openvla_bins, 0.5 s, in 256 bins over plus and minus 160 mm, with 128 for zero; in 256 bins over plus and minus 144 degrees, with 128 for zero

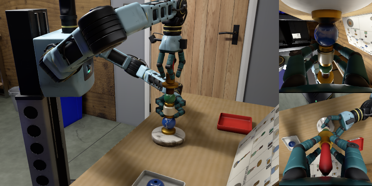R 108 -67 864, 0 94 35, 62 -27 73, 20, tips 19 -18 131, 19 18 131, -19 18 131, -19 -18 131. L 109 65 917, -22 34 -91, 98 7 -21, 30, tips 19 24 130, 19 -22 130, -19 -26 131, -19 27 131. Base. Camera 495, -1 -94 -35

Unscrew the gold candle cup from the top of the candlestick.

128 127 128 128 178 146 46 128 128 128 128 128 128 128 128 128 128 128 128 128 128 128 128 128 128 35 128 128 128 128 128 128 128 128 128 128 128 128 128 128 128
